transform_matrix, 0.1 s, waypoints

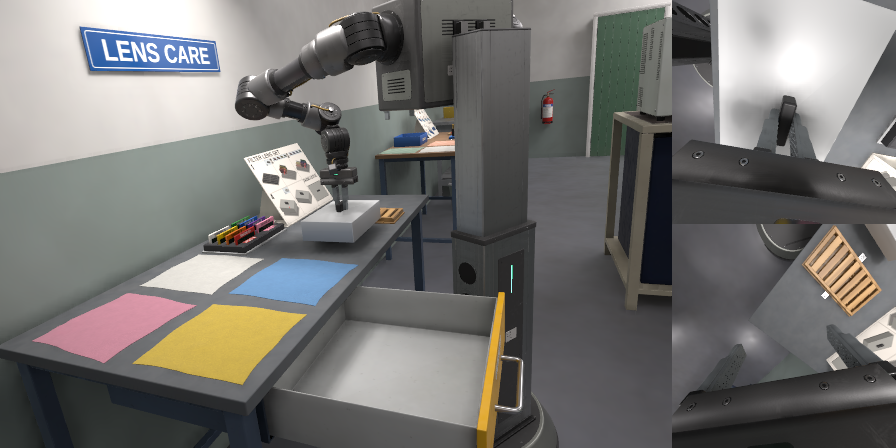R 463 -173 1197, 0 0 -100, 1 100 0, 110. L 279 238 952, 0 0 -100, 82 58 0, 16. Base. Camera -895 945 1288, 83 -48 -28, -52 -85 -10
right matrix: -1.000 0.008 0.000 0.463 0.008 1.000 -0.004 -0.173 0.000 -0.004 -1.000 1.197; gripper: 0.110
left matrix: -0.576 0.817 -0.002 0.279 0.817 0.576 0.003 0.238 0.003 0.000 -1.000 0.952; gripper: 0.016
base: 0.000 0.000 0.000

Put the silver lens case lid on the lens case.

right matrix: -1.000 0.000 0.000 0.463 0.000 1.000 0.000 -0.173 0.000 0.000 -1.000 1.197
left matrix: -0.581 0.814 -0.001 0.297 0.814 0.581 -0.010 0.268 -0.008 -0.006 -1.000 0.974; gripper: 0.000
